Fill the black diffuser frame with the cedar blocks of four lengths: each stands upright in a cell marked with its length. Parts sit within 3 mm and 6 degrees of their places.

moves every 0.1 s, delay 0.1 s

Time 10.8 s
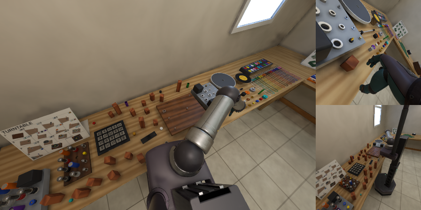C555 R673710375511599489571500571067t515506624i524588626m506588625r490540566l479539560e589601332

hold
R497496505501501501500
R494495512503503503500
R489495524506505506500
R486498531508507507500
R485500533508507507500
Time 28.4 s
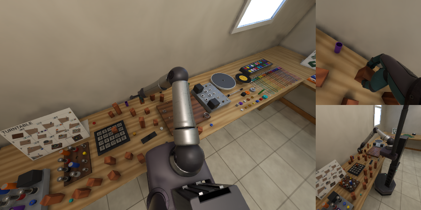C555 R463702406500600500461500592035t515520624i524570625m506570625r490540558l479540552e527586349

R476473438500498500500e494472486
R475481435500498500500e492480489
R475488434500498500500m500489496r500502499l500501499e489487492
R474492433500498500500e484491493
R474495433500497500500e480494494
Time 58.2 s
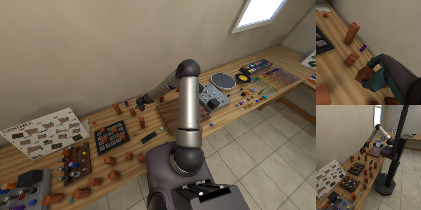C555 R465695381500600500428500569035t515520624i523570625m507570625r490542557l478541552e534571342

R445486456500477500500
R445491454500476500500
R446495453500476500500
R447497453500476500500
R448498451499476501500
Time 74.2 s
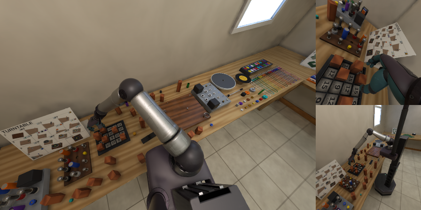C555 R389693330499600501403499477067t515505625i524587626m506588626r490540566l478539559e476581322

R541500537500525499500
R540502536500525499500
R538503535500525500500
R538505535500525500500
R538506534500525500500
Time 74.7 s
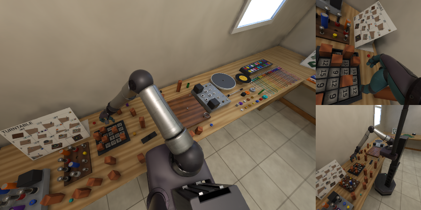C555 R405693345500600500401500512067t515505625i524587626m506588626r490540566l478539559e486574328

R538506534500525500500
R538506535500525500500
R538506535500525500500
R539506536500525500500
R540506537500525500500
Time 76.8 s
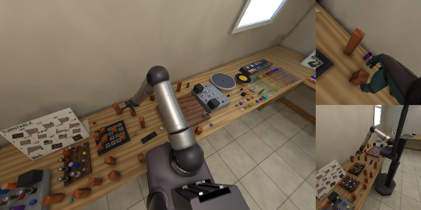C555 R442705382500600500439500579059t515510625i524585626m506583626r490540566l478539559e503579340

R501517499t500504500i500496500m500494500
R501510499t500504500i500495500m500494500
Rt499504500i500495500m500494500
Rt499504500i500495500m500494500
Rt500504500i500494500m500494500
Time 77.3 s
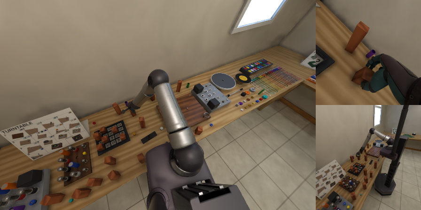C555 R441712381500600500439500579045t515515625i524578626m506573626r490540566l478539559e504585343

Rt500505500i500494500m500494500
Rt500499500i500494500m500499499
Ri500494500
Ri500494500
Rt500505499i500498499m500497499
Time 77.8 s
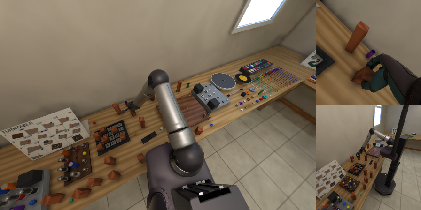C555 R441712382500600500439500579038t515516625i524569626m506569626r490540566l478539559e504586343

Rt501514498i499496498m500494498r500501498l501500499
Rt502520497i499493498m500492498r500500497l501500497
Rt502521496i499490498m500491497r500500497
R501497499m500490497r500500497l501500497
R501489499t501520496r500500497
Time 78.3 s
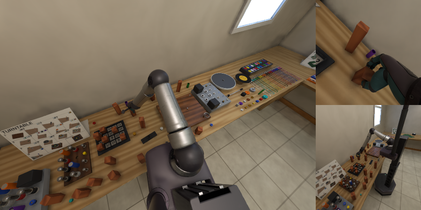C555 R441712382500600500439500579035t515518624i524568625m506568625r490540564l479539557e504586343

R500478496r500500497l500500498
R496466485500502500500i498490497r500500497l500500498
R491457471500503500500e489460474
R485457456500504500500r500501497l500501498e485458469
R482462445501504500500e483462467
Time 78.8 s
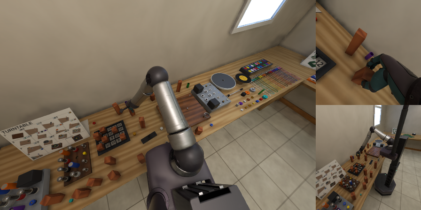C555 R440704378500600500440500580035t515518624i524568626m507568625r490540559l479539554e502577338

R480470437500505500500e479468466
R479476433500505499500t502520496r500501499l500501499
R478480431500505499500
R478483430500505499500
R478485429500505500500r499501499l500501499
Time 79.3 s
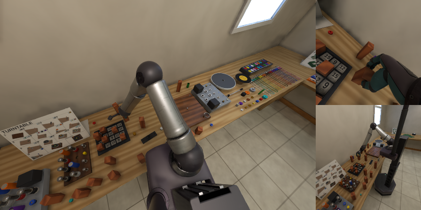C555 R432691355500600500446500584035t515518624i523568625m507568625r490541557l478541552e494564325

R478488429500505500500
R478491429500505500500
R479496432500504499500
R483503444500504499500e474509483
R488510459
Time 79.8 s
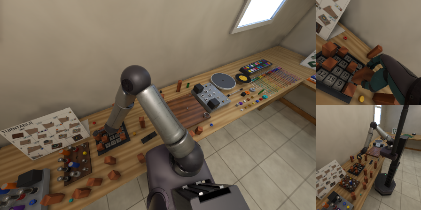C555 R422687327500600501451500587035t515518624i523568625m507568625r490542556l478542551e484560313

R493510476
hold
R500502495
hold
hold
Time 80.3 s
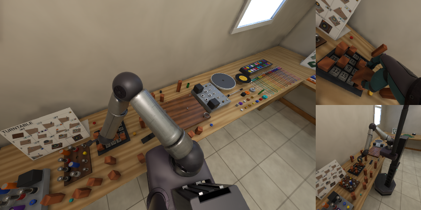C555 R419690317501600501454500589035t515518624i523568625m507568625r490542556l478542551e478564311

hold
R501504500
R501511500500499500500
R501523500
R501533499
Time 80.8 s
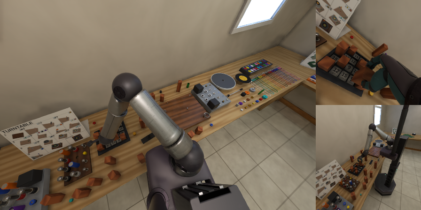C555 R419692317501600501453500588035t515518624i523568625m507568625r490542556l478542551e478565311

R501534499
R501530499
R502524499
R502520499
R502517499
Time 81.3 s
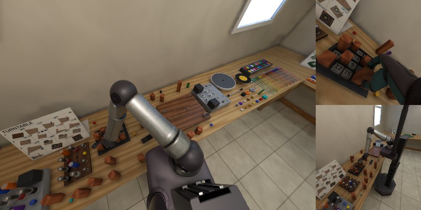C555 R419705317502600500453500588035t515518624i523568625m507568625r490542556l478542551e472575313

R501515499
R501511499
hold
hold
hold
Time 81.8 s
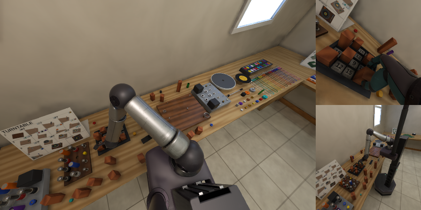C555 R419709317501600501453500588035t515518624i523568625m507568625r490542556l478542551e469580314

Rt501515497i500493498m499492497r500501500
R501499499t500505499i500498499m500497499
Rt500499500i500501500m500501500r500499500
Rt500497500i499503500m500503500r500499500
Rt500496500i500505500m500505500
Rt500485500i500520500m500520500r500499504l500498504
Rt500489500i500517500m500518500l500499503
Rt500495500m500512500r500499507l501498506
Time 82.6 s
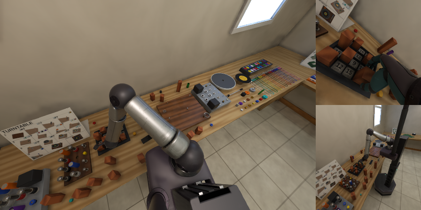C555 R419709316502600500453500588060t515507625i524582626m506582626r490541558l478541553e469580314

Rm500503500l501500503
R502494500r500499503l500500503
R502485500r500500502l500500502
R504471501500502500500r500500502
R509455505500506500500
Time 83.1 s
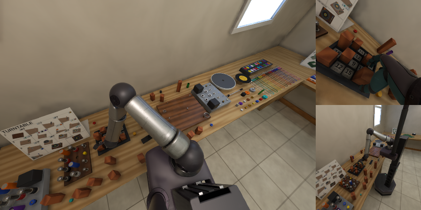C555 R419707317501600500453500588068t515505625i523588625m506588625r490540564l478540558e470578314

R519448511500511500500r500500501l501500501
R533449521500515500500
R545458529500518500500l500499501
R554468534500520500500l500499501
R560477537500522500500
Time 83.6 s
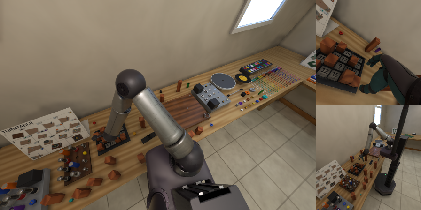C555 R429689324501600500469500595067t515505625i523588625m506588625r490540566l479539559e481563312

R563484538500523500500
R565489537500524500500
R566492536500525500500
R566495534500526500500
R567497533500526500500
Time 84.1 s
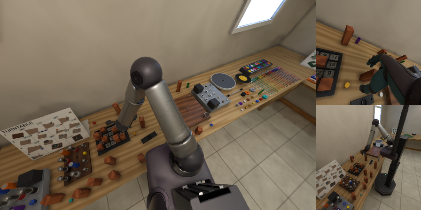C555 R454684339501600500501500600067t515505625i523588625m506588625r490540566l479539560e494553314

R567499530500526499500
R567500527500525500500
R567501523500525500500
R567502520500526500500
R567503517500526500500
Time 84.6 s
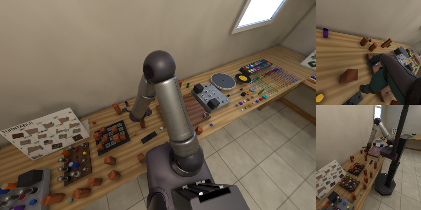C555 R480684350500600499535501594067t515505625i523588625m506588625r490540566l479539560e504550317

R567503514501526499500
R568503511501526500500
R569502507500526500500
R569502504500525500500
R569503500500525500500
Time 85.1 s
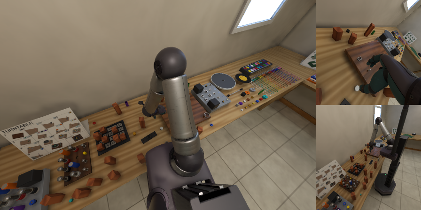C555 R504685355500600499563501577067t515505625i523588625m506588625r490540566l479539560e512549320

R569503496500525500500
R570503493500526499500
R570503490500526500500
R570504487500526500500
R571505483500526500500
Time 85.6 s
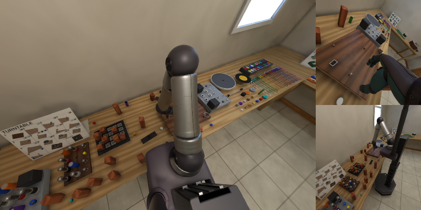C555 R534686354499600499588501548067t515505625i523588625m506588625r490540566l479539560e522549322

R572506480500526499500
R572507478500525499500
R572508477500524500500
R571510475500524500500
R570512473500523500500
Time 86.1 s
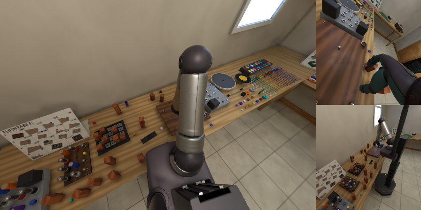C555 R562689347499600499599501515067t515506625i523588625m506588625r490540566l479539560e532550325

R568516473500522499500
R566521473501521499500
R557526475500519499500
R543528481500515500500
R527525487500511500500
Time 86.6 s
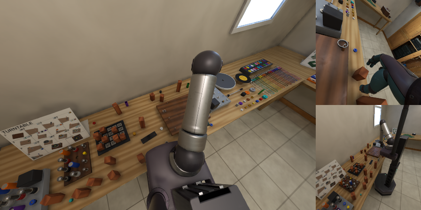C555 R587697337499600500599501485067t515506625i523588625m506588625r490540566l479539560e545558331

R514516493
R506508496
hold
hold
hold
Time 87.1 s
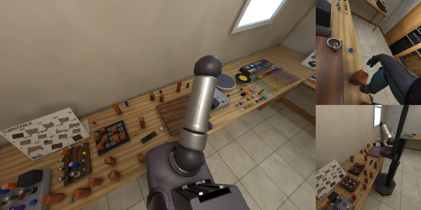C555 R592703335499600500598501478067t515506625i523588625m506588625r490540566l479539560e551564335

hold
hold
R499500499
R498500499
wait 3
R500507499t500504500i500495500m500495500
R501514499500500499500
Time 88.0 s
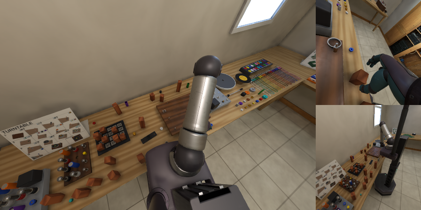C555 R592703335499600500598501478067t515506625i523588625m506588625r490540566l479539560e550564336

R501521499t500504500i500495500m500495500e505521513
R501523499t500504500i500495500m500495500
R500521498t500504500i500495500m500495500
R500516498t500504500i500495500m500495500
Rt500504500i500495500m500495500
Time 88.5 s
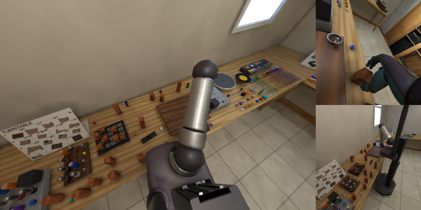C555 R592710335500600500598500478052t515512625i523579625m506579626r490540566l479539560e552571340

R500505499t500504500i500495500m500494500
Rt500504500i500495500m500495500
Rt500504500i500495500m500494500
Rt500505500i500495500m500494500
R500499499t500505500i500495500m500494500
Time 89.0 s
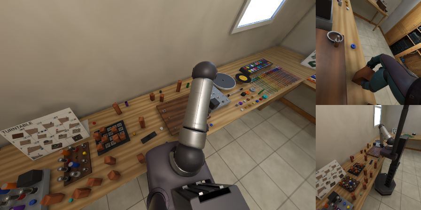C555 R592712335500600500598500478039t515517625i523571625m506571626r490540566l479539560e552574341

Rt500500499i500498500m500500499
Rt500508498i500498499m500497498l500500499
Rt501516497i499495498m500494497r500500497l501500497
Rt501521496i499492498m500490497
Rr500500497l501501497
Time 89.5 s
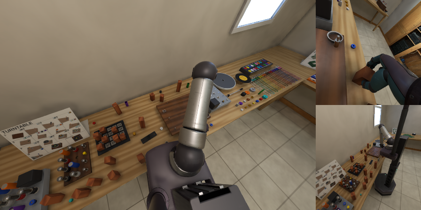C555 R592712335500600500598500478035t515519624i523570625m507570625r490540564l479539558e552574341

Ri499491498m499490497r500500497l501500497
R500498499l500500498
R499489499500499500500r500500497l500500498
R498477500500497500500
R494460503500493500500r500501497l500501498
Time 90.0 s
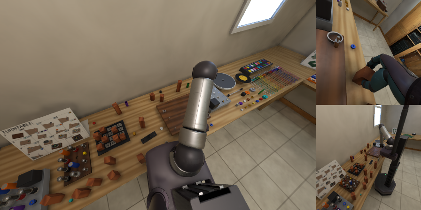C555 R592711334500600500598500479035t515519624i523569625m506569625r490540560l479539554e552573341

R488446508500490500500
R478440515500486500500
R468441521500484500500r500501499l500501498
R458448528500482500500
R451455532500482500500
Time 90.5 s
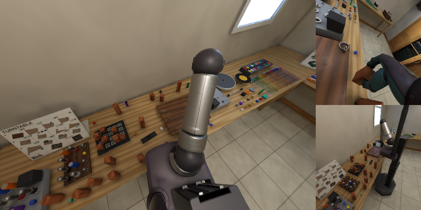C555 R585690340500600500600500495035t515519624i523569625m506569625r490541557l478541552e545554328

R446463536500481500500r499501499l500501500
R442469537500480500500
R439475538500479500500
R437480538501479500500
R436484538501478500500
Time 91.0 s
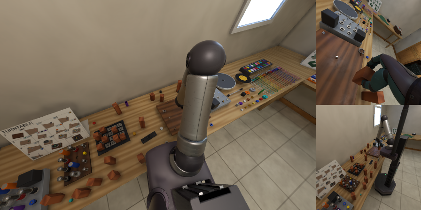C555 R563677355501600500598499522035t515519624i523569625m506569625r490542556l478542551e535543316

R434487536501478500500
R433489534500477500500
R431492532500477501500
R430494529500477501500
R429496526501477501500
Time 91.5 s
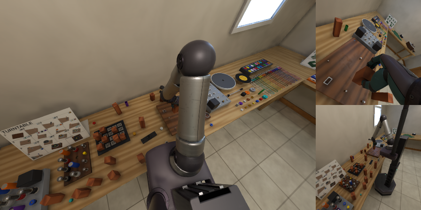C555 R536672369501600500586499550035t515519624i523569625m506569625r490542556l478542551e529542314

R427497521501476500500
R426497517501476500500
R425497511500476500500
R425497506500476500500
R425497500500476501500
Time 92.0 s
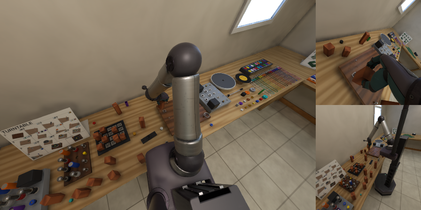C555 R507671377501600501565499576035t515519624i523569625m506569625r490542556l478542551e521545317

R425498494501476501500
R426498488501476501500
R426498482501476500500
R428497476500476500500
R430498471500476500500
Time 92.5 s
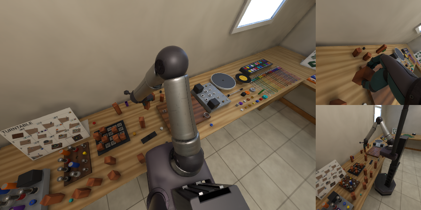C555 R477670374501600502537498593035t515519624i523569625m506569625r490542556l478542551e513547318

R432497467500477501500
R434498463500477501500
R436499459500478501500
R437500456500478501500
R439501454501478501500
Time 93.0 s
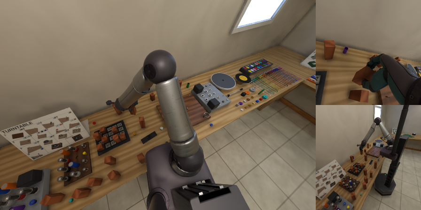C555 R450670360500600502506498600035t515519624i523569625m506569625r490542556l478542551e504549316

R440501453501479501500
R442503451500479501500
R443504449500480500500
R445506449500481500500
R446509448500482500500
